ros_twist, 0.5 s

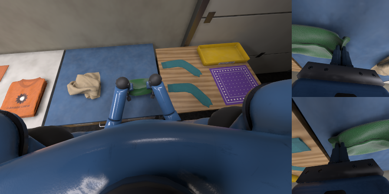R 457 -94 867, 28 0 -96, 0 100 0, 5. L 456 97 867, 29 0 -96, 0 100 0, 8. Base. Head -6 67. Camera 88 -6 1570, 38 -4 -92, -11 -99 0

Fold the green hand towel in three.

right_twist: {linear: {x: 0.041, y: 0.001, z: 0.131}, angular: {x: -0.01, y: -0.50, z: 0.00}}
right_gripper: {position: 0.000}
left_twist: {linear: {x: 0.043, y: -0.001, z: 0.131}, angular: {x: -0.01, y: -0.49, z: 0.00}}
left_gripper: {position: 0.005}
cmd_vel: {linear: {x: 0.000, y: 0.000}, angular: {z: 0.000}}
head: {pan: 0.00, tilt: 0.00}
